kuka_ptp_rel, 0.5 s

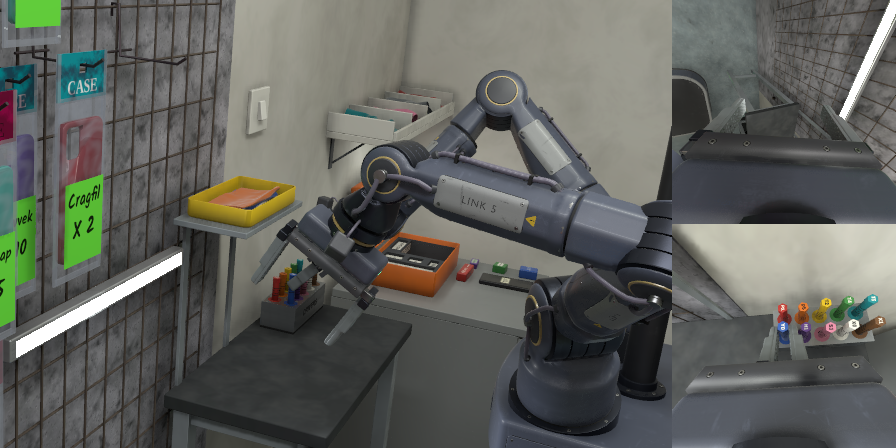R joints 2 49 15 101 -120 29 104, 620 -112 102, 69 6 -72, 8 -100 -1, 14. L joints -59 -40 -58 111 -55 65 -80, 372 432 290, 50 -2 -87, 86 7 50, 110. Torso joints 507. Base. Camera -66 1416 713, 36 -89 -28, -91 -40 10

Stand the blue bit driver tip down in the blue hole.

R: PTP_REL {A1 0.86, A2 1.51, A3 0.51, A4 -0.12, A5 -2.67, A6 0.73, A7 1.88}
R: GRIP(11.9)
